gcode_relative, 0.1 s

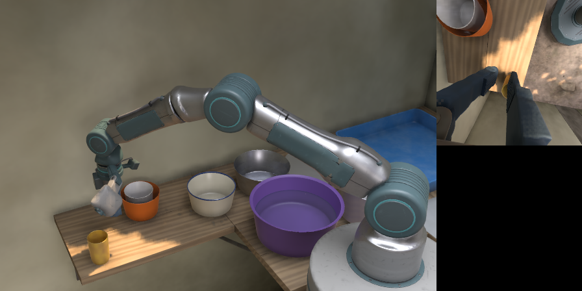R 192 709 943, 6 2 -100, -86 -51 -6, 23. Base. Camera -962 225 1906, 84 14 -52, 16 -99 0

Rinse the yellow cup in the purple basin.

G91 G1 X-19.2 Y5.4 Z-0.1 A0.3 B0.2 C-0.8 S23.0
